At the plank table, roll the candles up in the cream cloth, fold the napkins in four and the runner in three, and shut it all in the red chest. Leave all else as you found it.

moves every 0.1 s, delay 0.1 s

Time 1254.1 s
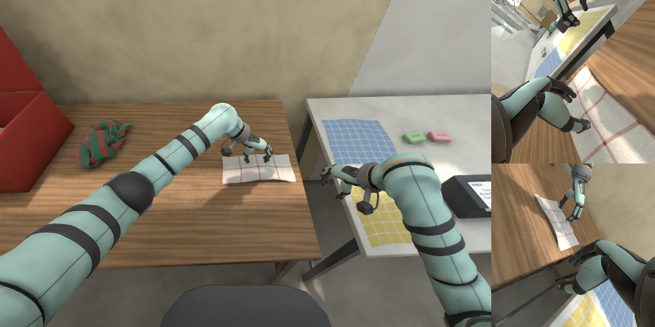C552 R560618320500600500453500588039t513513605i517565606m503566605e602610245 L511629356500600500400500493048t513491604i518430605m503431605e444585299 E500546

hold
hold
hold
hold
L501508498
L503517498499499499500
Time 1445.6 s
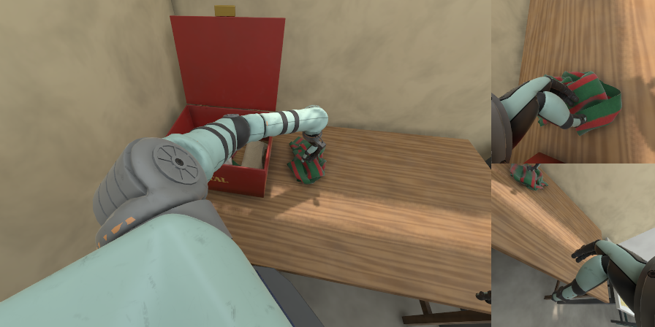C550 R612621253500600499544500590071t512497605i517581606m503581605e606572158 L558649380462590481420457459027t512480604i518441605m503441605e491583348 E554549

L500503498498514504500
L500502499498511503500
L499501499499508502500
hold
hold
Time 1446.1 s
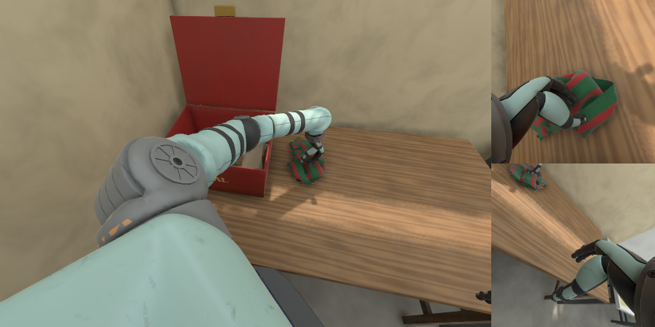C550 R612621253500600499544500590071t512497605i517581606m503581605e606572158 L557651379454588486416452475027t512480604i518441605m503441605e496583346 E554549

hold
L498500499
L496503499
L495505498
L495505498
L494505498
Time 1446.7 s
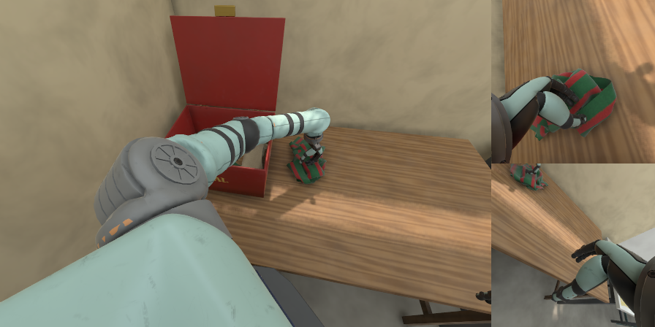C550 R612621253500600499544501590071t512497605i517581606m503581605e606572158 L556653379454588486416452475027t512480604i518441605m503441605e495584346 E554549

L494506498
L494506498
L494506498
L494505498
L494505497
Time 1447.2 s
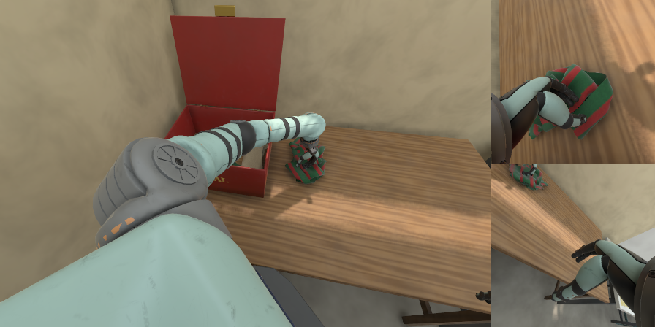C550 R612621253500600499544500590071t512497605i517581606m503581605e606572158 L553657379454588486416452475027t512480604i518441605m503441605e493586345 E554549

L495503498
L496502498
hold
hold
hold
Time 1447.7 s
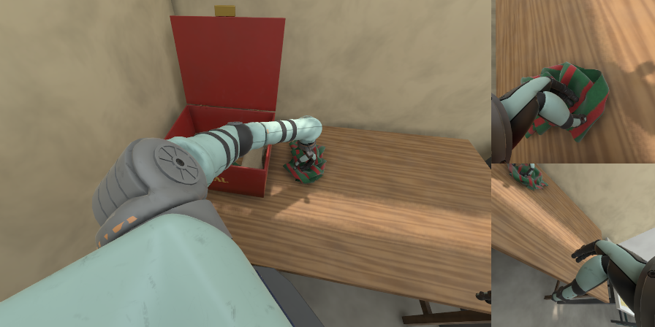C550 R612621253500600499544500590071t512497605i517581606m503581605e606572158 L552659378454588486416452475026t512480604i518441605m503441605e491587345 E554549

hold
Lm500500501
hold
L499499499501500499500t500503500i500496500m500496501
L498499499502500496500t500506500i500493500m500492500
L496499499502500493500t500506500m500491500
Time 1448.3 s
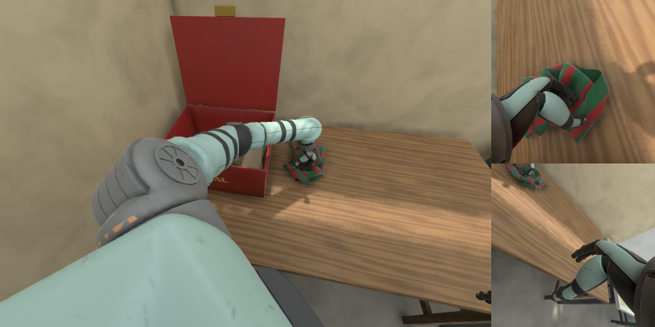C550 R612621253500600499544500590071t512497605i517581606m503581605e606572158 L552659378456589488415455474031t512482604i518438606m503439606e489587346 E554549

L495499499502500491500m500492500
L496499498503500491500m500494500
L496499498503500491500
L496499498502500491500
L496499498502500492500m500500499e484501501
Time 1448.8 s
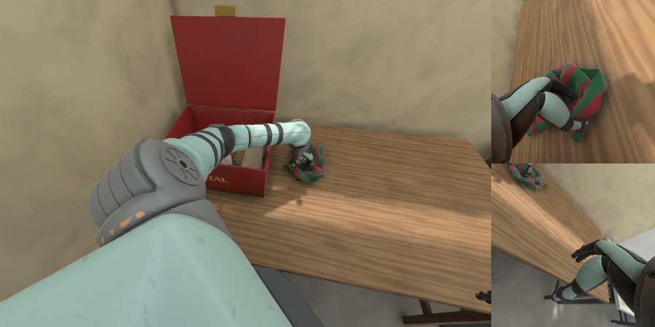C550 R612621253500600499544500590071t512497605i517581606m503581605e606572158 L551659377472596492408471472041t512486604i518434605m503430605e477590347 E554549

L496500499502500492500m500502500e485500501
L496500498502500492500m500503500
L496499498502500493500m500503500
L497499499501500495500
hold
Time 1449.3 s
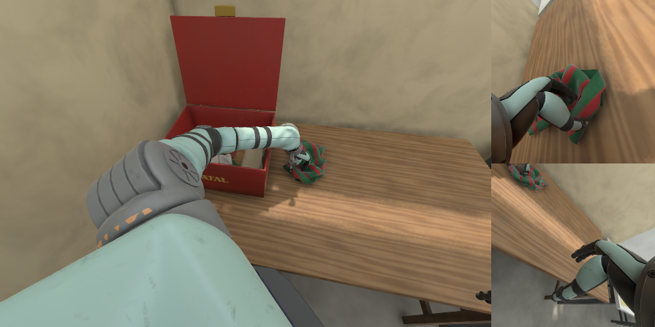C550 R612621253500600499544500590071t512497605i517581606m503581605e606572158 L549660377485599496405484472040t512487604i518434605m503433605e470590347 E554549

Lm500501500
L500498499
hold
L500498499t500495500i500505500m500505500
L501499500
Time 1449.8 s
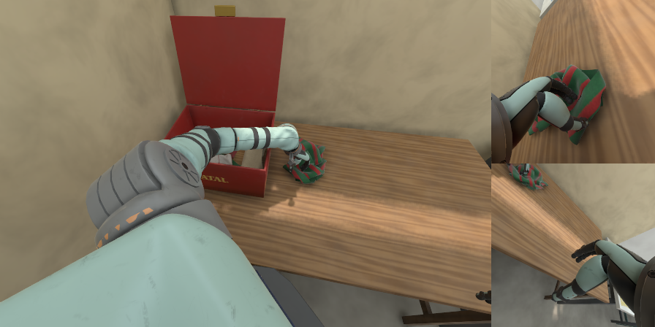C550 R612621253500600499544500590071t512497605i517581606m503581605e606572158 L550660377485599495405484472038t512486604i518435606m503435605e470590347 E554549

L502499500i500505500
L502499500t500496500i500506500m500505500
L502499500t500496500i500506500
L502498499i500506500m500504500
L502498499t500496500i500506500m500505500
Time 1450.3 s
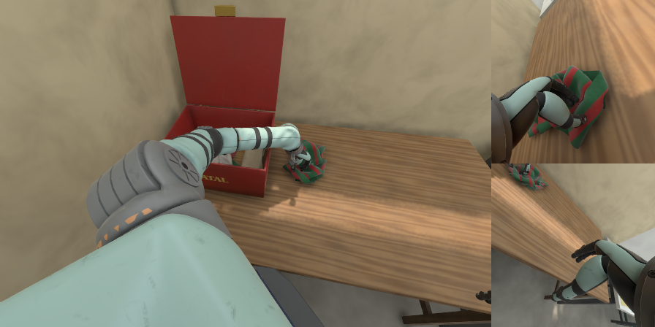C550 R612621253500600499544501590071t512497605i517581606m503581605e606572158 L551660378485599495405484472024t513480604i518444606m503442605e471591346 E554549

L502499500t500496500i500506500
L501499501t500496500i500506500m500505500
L501498500t500496500i500506500m500505500
L502498500t500496500i500506500m500505500
L502499500t500495500i500507500m500505500
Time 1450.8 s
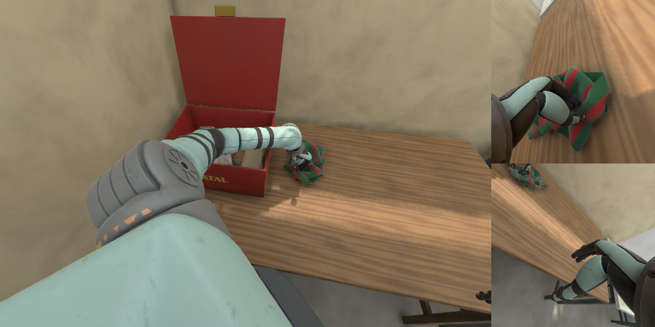C550 R612621253500600499544500590071t512497605i517581606m503581605e606572158 L552660378485599495405484472011t513475605i518453606m503449605e473591346 E554549

L502499500t500495500i500507499m500505500
L502499500t500495500i500507498m500505500
Lt500495500i500506498m500505500
L500498499t500494500m500505500
L500498499t500493499m500505500
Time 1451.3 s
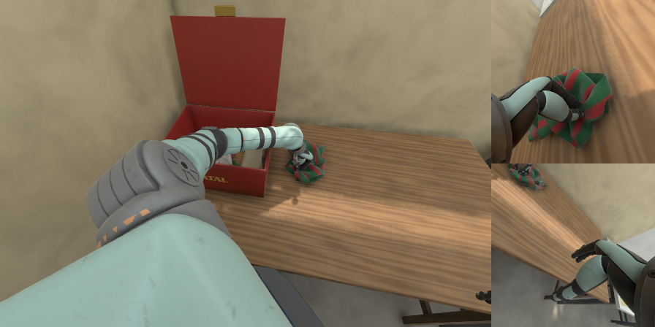C550 R612621253500600499544500590071t512497605i517581606m503581605e606572158 L553660378485599495405484472001t512471605i518459605m503456606e474591346 E554549

Lt500494499m500506500
Lt501491498i499503499m500502499
Lt502481493i498510496m500505497
Lt503471487i497517492m501508495
Lt504468484i498519490m501509494
Lt504469485
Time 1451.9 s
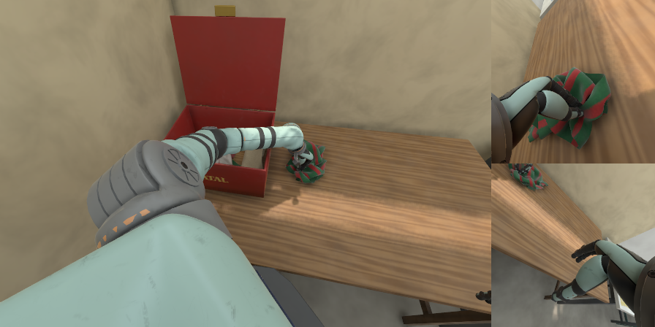C550 R612621253500600499544500590071t512497605i517581606m503581605e606572158 L553660378485599495405484472000t512469605i518459605m504459605e474591346 E554549

hold
Lm499509495
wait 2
L498494499501500499500
L496488498501500498500
L494484498501500498500
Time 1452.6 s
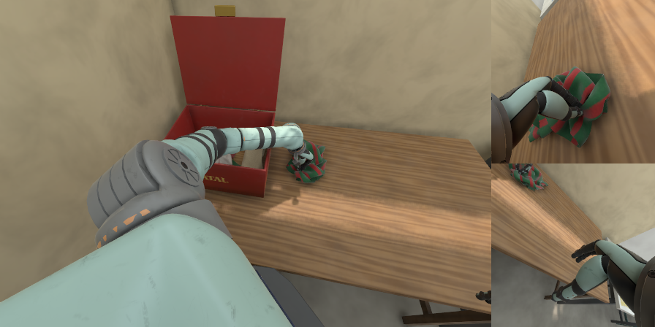C550 R612621253500600499544501590071t512497605i517581606m503581605e606572158 L553659378486599496405486472000t512468605i518459605m505458605e472590347 E554549

L494481498501501497500
L494479497501501496500
L494480496501500496500
L494480495501500496500
L494480494501500496500
